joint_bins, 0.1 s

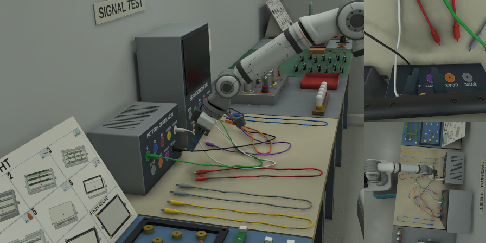R joints 1 17 106 -2 26 3, 658 -16 81, 52 -3 -85, 5 100 0, 23. Torso joints 259. Camera 380 1316 631, 21 -92 -33, -98 -20 -7

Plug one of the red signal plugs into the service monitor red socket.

130 128 130 147 128 97 54 128
